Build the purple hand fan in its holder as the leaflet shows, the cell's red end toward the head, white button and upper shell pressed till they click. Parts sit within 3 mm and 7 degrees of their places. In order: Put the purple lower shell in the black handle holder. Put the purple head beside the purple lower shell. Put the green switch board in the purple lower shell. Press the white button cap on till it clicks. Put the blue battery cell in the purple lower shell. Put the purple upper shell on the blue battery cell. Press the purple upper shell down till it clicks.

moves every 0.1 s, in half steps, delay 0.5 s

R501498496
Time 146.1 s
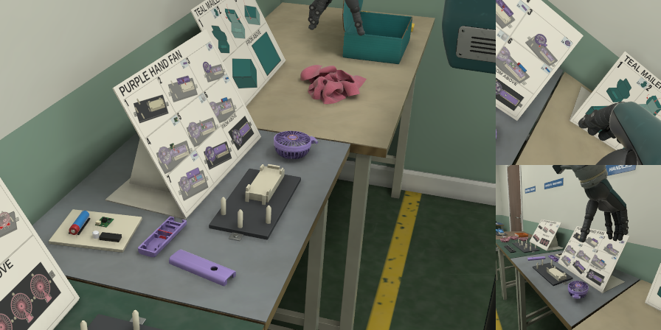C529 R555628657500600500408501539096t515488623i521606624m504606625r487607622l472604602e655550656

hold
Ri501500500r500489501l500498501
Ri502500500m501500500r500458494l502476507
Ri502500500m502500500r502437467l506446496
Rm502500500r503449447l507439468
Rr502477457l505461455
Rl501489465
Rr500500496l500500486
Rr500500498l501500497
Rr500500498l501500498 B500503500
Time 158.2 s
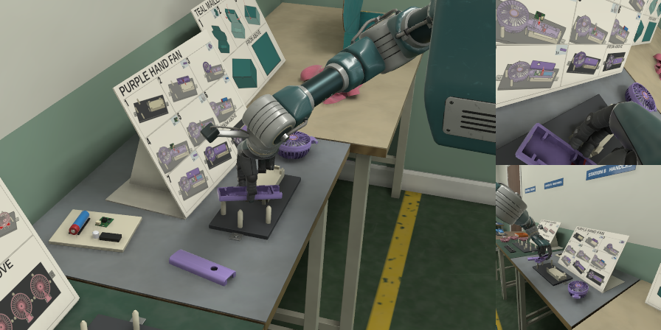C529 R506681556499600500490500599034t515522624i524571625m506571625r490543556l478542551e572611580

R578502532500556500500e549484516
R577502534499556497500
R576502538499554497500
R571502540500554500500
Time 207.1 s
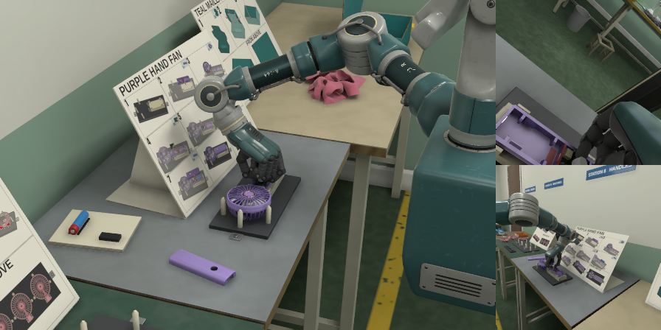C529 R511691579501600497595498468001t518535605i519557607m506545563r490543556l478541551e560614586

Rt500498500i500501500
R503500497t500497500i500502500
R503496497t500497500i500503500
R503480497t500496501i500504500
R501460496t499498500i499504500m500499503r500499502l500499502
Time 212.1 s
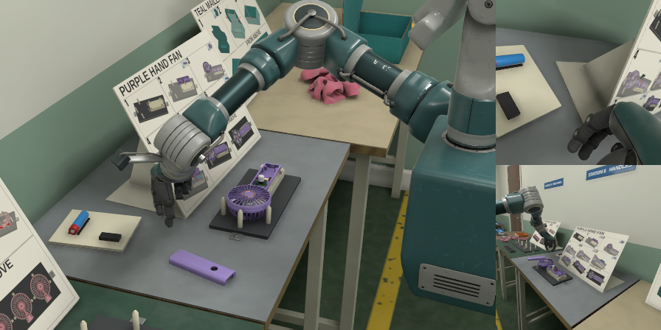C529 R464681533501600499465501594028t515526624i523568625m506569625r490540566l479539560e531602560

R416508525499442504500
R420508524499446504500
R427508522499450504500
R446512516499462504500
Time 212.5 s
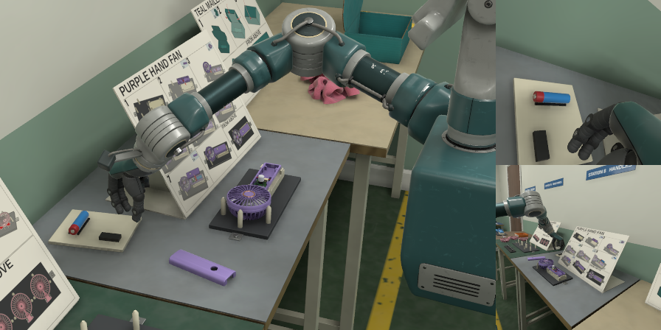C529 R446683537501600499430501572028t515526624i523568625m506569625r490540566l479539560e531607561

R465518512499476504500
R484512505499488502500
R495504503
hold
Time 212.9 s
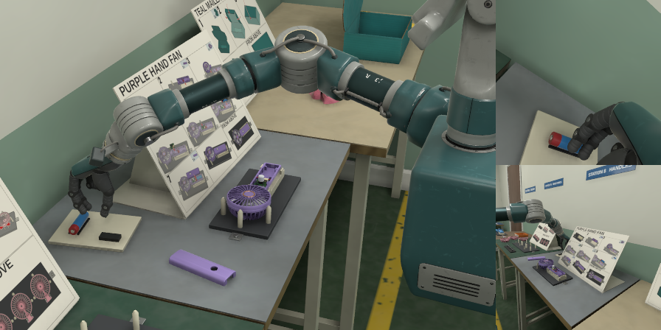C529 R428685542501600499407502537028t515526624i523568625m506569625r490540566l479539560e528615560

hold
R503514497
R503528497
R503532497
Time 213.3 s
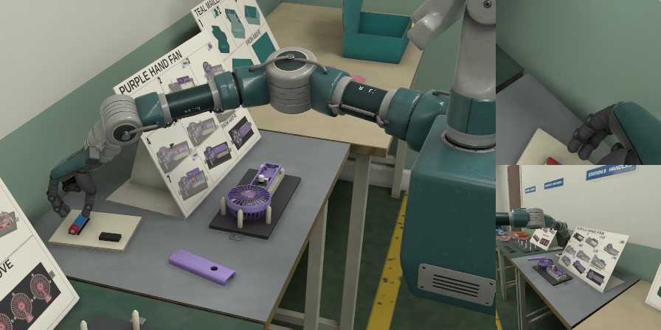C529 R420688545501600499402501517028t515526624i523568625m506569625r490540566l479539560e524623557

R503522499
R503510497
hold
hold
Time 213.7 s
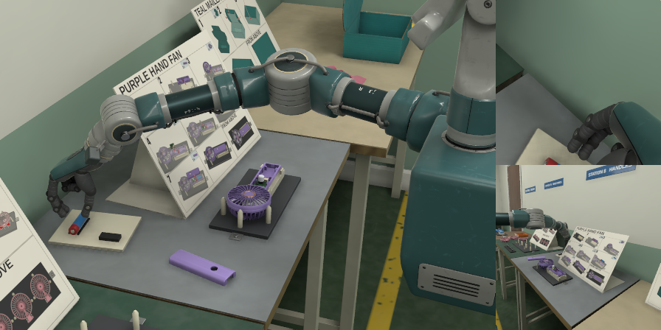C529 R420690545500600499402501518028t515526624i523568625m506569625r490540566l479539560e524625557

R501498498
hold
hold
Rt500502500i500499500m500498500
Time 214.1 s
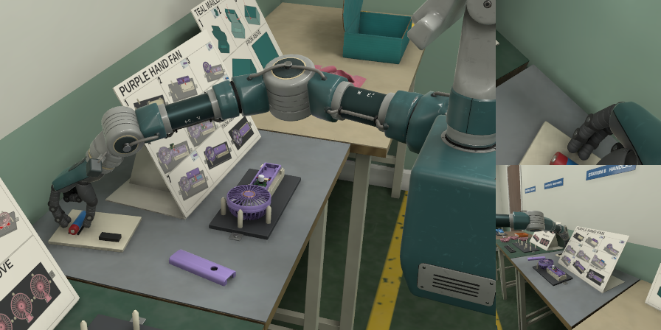C529 R420694545500600499402501518028t515526624i523568625m506569625r490540566l479539560e524626557

Rt500504500i500497500m500495500
R503500497
Rt500504500i500496500m500495500
Ri500496500m500495500
Rt500503500m500495500
Rt500503500i500496500m500495500
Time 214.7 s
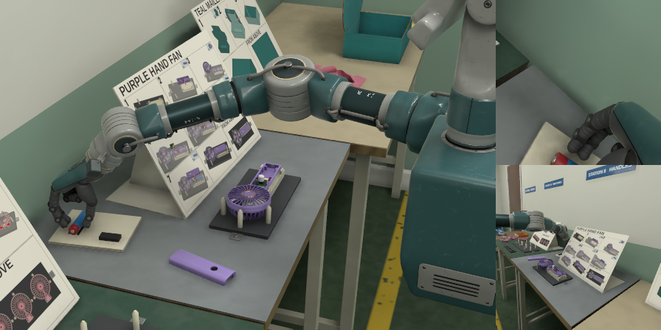C529 R420694545500600499402501518026t515526624i523567625m506568625r490540566l479539560e524626557

Rt500499500i500496500m500501500
Rt500498500i500496500m500501499
Rt500501500i500501500m500498499
Rt500506499i500499499m500495499r500500499l500500499
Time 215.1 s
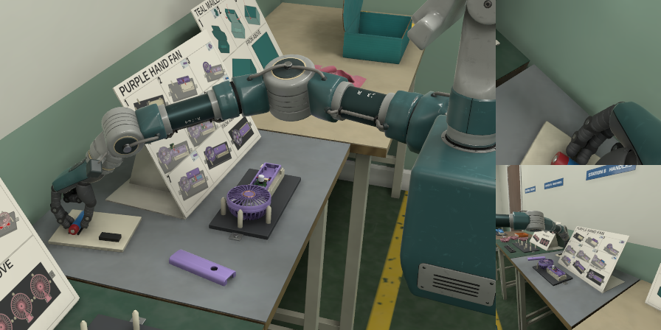C529 R420694545500600499402501518016t515531624i523562625m506561625r490540566l479539560e524626557

Rt501511497i499497498m500493498r500500497l500500497
Rt501512497i499495499m499493498
R501492498r500500497l501500497
R501484498t501510497m499493497r500500497l501501498
R503474497r500500497l501501498
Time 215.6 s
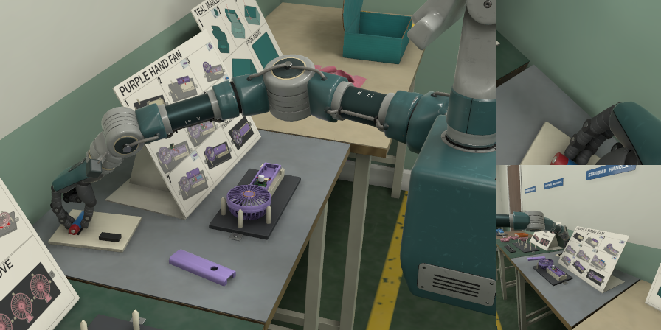C529 R420694545500600499402501518015t515530624i524560625m507560625r490540566l479539560e524626557

R503470497r500500497l500500498
R503478497r500500497l500500498
hold
Rt500510497i500496498r500501497l500501498
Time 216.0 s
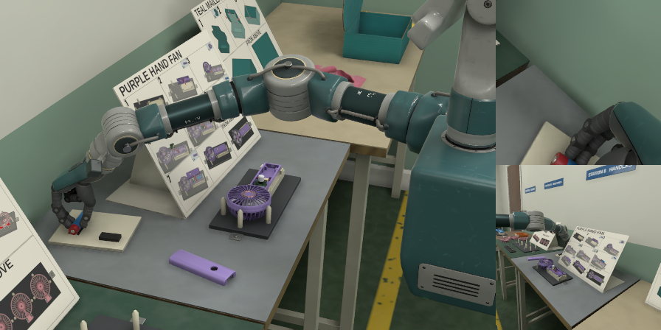C529 R420694545501600499402501518012t515533624i523560625m506559626r490540563l479539557e524626557

hold
R506498496
R530492491r499501499l500501499
R559488486
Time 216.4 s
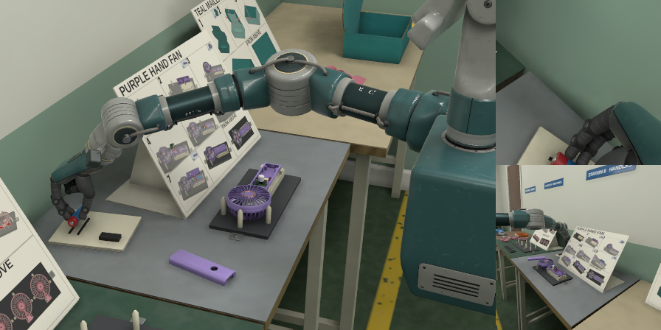C529 R420689545500600499402501518012t515532624i523560625m506559625r490540560l479540554e524624557

R587482480499502502500
R602482477r500502499e559452557
R609482477498504499500
R609484477
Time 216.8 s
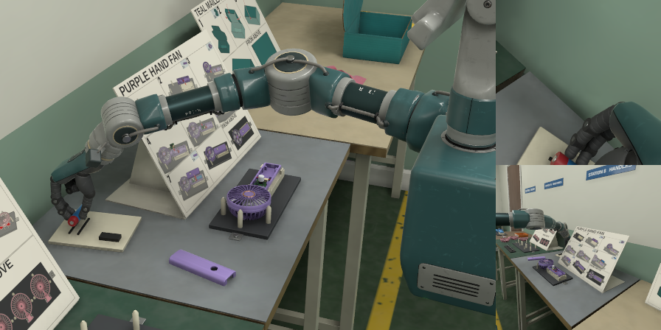C529 R420689545500600499402501518012t515532624i524559625m506559625r490541557l478541552e524624557

R609484481498502499500
R611484490498502499500
R611484503
R607484514499502497500
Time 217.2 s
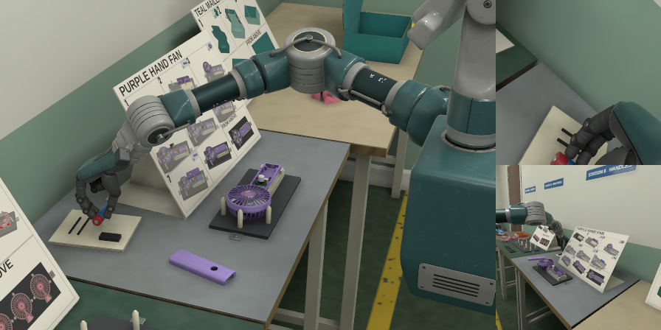C529 R435686541499600499402499519012t515532624i524559625m506559625r490542556l478542551e535615569

R601482531499502497500
R596482548498504499500e606502543
R588486565e612506537
R581490575498502499500
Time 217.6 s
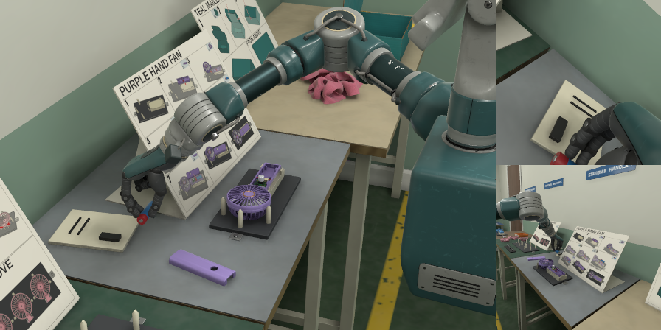C529 R460682538498600497402499521012t515532624i524559625m506559625r490543556l478542551e553609581

R572494581
R569496584498502499500t499510497
R566498587
R564500588500504500500
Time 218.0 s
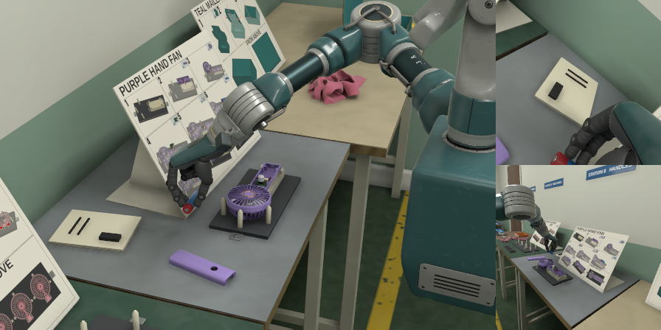C529 R481679546498600496403499523012t515532624i524559625m506559625r490543556l478542551e574609590

R561500590
R559500589498502499500
R555502583498502499500
R548506573
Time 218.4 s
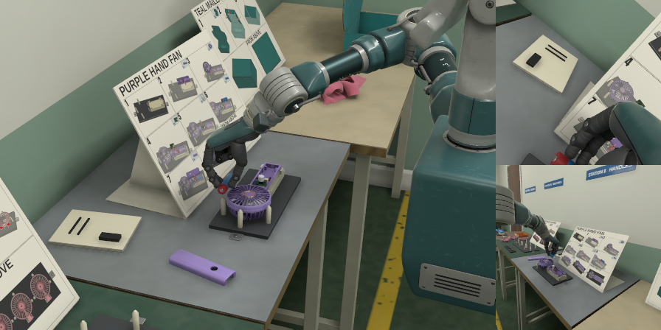C529 R494678560498600495403499524012t515532624i524559625m506559625r490543556l478542551e592614594

R534516549500502500500
R520524530
R509522511
R504514501
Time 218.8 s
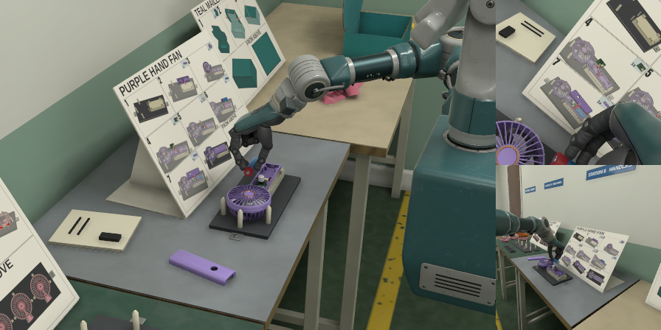C529 R507678579497600494403499526012t515532624i524559625m506559625r490543556l478542551e613623593

hold
hold
hold
R497504495503502497500
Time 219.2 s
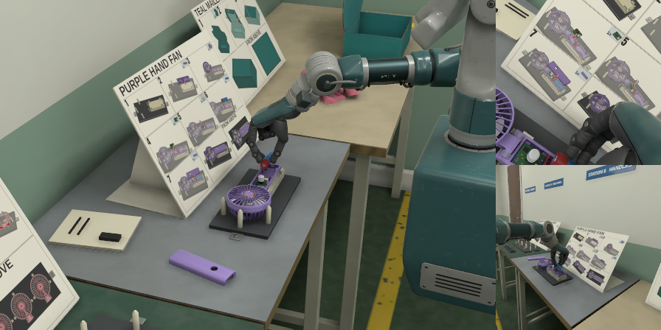C529 R514682591497600493404499527012t515532624i524559625m506559625r490543556l478542551e622628590

R496508494506502496500
R496508492
R499506496
R503506497
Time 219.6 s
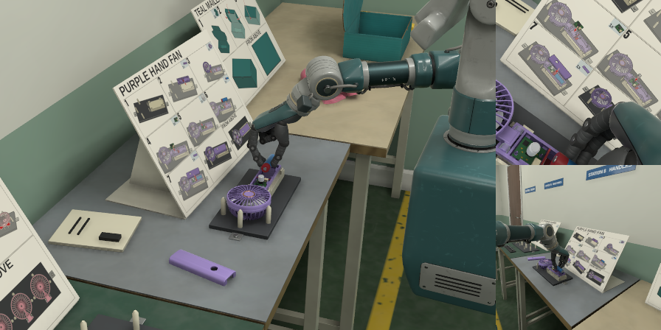C529 R514683591497600493404499527012t515532624i524559625m506559625r490543556l478542551e622628590

R503508499
R501510498
R499508497
R501504498
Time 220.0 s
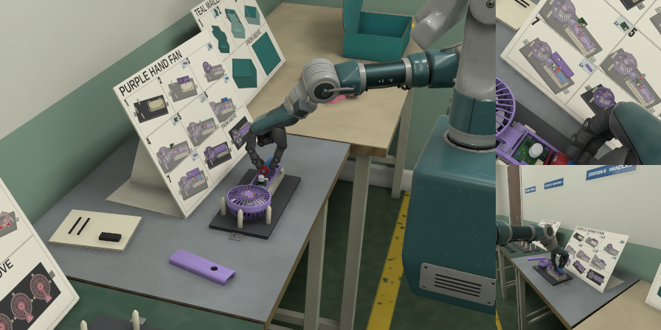C529 R514684591499600496404500528012t515532624i524559625m506559625r490543556l478542551e620627591

hold
hold
hold
Rt500505499i500499500m500496499
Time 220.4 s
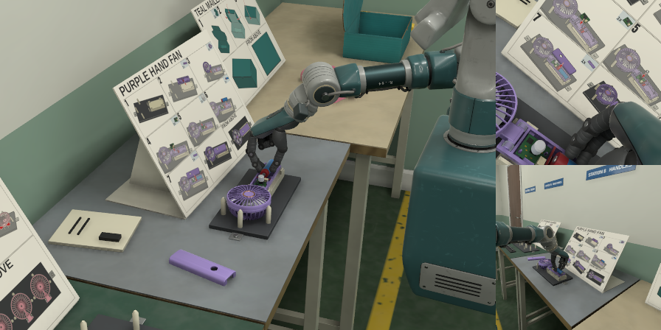C529 R514687591499600496404500528012t515532624i524559625m506559625r490543556l478542551e620628591

Rt499500500i500499500m500499500
Rt500499500i500501500m500501500
R501500496t500498500i500502500m500502500
Rt500498500i500503500m500503500
Rt500496500i500504500m500504500
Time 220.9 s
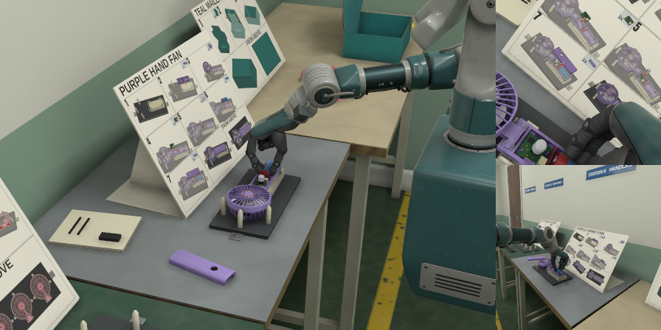C529 R514687591499600496404500528012t515532624i524559625m506559625r490543556l478542551e620628591

Rt500495500m500505500
Rt500494500m500505500
hold
Rt500499500m500504501
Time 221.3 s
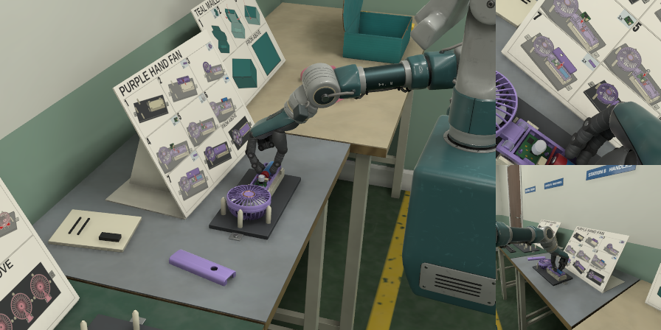C529 R514687591499600496404500528014t515531624i524561625m506560625r490543556l478542551e620628591

R501492498t500502500
R501480498
R501472498r500499501l500499501
R501472498i500501500r500499502l500500503
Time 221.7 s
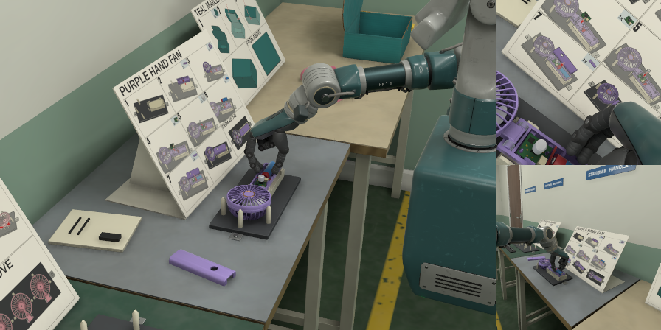C529 R514687591499600496404500528022t514527624i524564625m506563624r490543556l478542551e620628591

R501480498r500498506l500499504
Rt500500501i500502501r500499504l501497504
Rr500499506l501498505
R501498496r500499505
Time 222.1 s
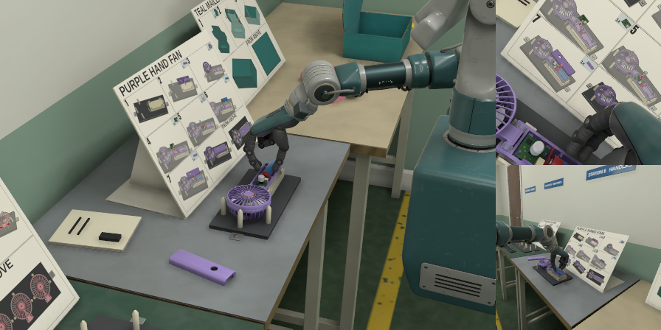C529 R514685591499600496404500528023t515528624i524564625m506566625r490543556l478542551e620628591

hold
R497494484500508500500t500495500i500505500m500505500l500500502
R490488465500522500500t500489500i500510500m500510500r500500501
R481484441503538499500t501486500i500514500m500513500
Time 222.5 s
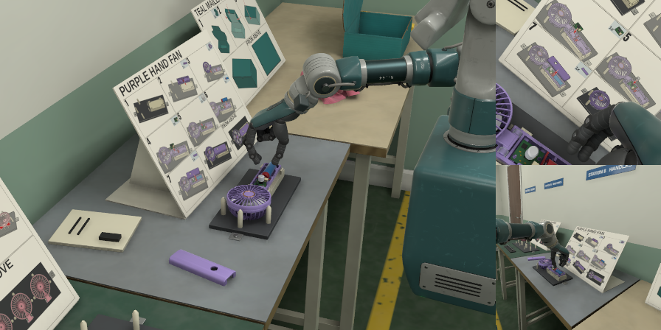C529 R514682591499600496404500528024t515528624i524566625m506567625r490541561l478539556e620627591

R474486424503550499500
R471490415502558501500e407454514
R471496410502560501500e385448511
R471496410503560499500e365444502
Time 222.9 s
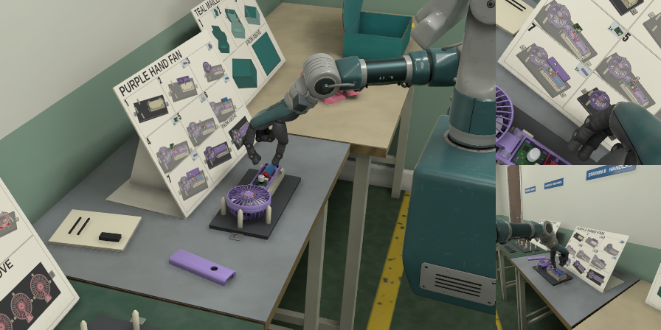C529 R513681589499600496405500532029t514525625i524569626m506569625r490540566l478539559e620627591

R471500410501560498500e349450486
R471498410501560498500e344456470
R472500411501560498500e346468456
R472498411501560498500e352478443
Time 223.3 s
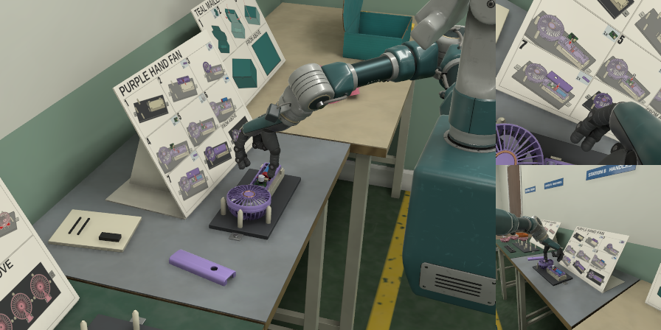C529 R508679574498600497422500563052t515513625i524581626m506580626r490540566l478539560e607621594

R471498410501560498500e362484433
R471504408499560497500e373474418
R471514410499560497500e386458404
R472522413500560500500e398460393
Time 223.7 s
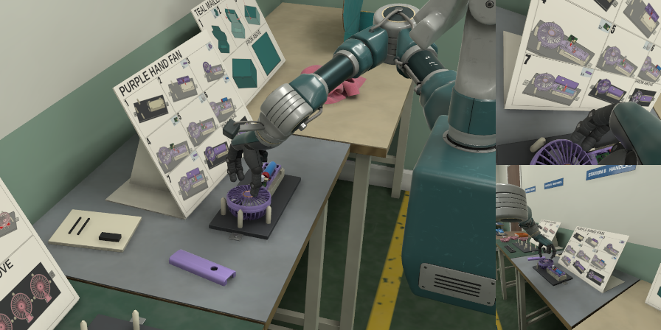C529 R502679557498600499455500589053t515513625i524581626m506581626r490540566l478539560e577611591

R472526413500560500500e410490401
R473528415500556500500e423522416
R473530422499552497500e435538428
R480528434498542499500
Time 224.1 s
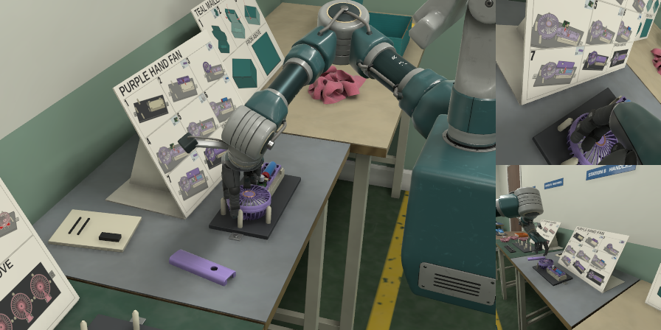C529 R496679539499600500495500600053t515513625i524581626m506581626r490540566l478539560e548606577

R486528453498530499500
R494522473500518500500
R497512489
hold
